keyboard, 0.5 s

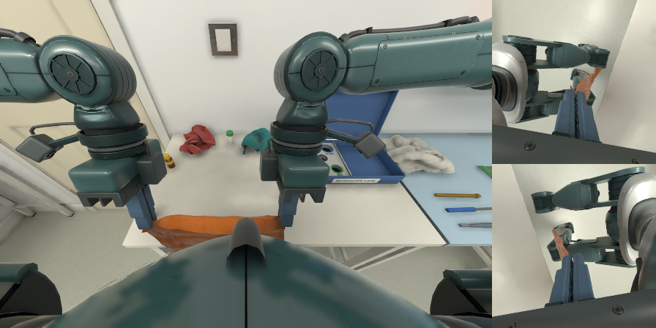R 65 261 118, -1 93 -38, 1 -38 -93, 2. L -163 263 115, 0 93 -37, 0 37 93, 2. Base. Head 0 48. Camera 489, 0 74 67, 100 0 0

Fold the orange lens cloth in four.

R> f41 s2 x2 L> f41 s1 x2
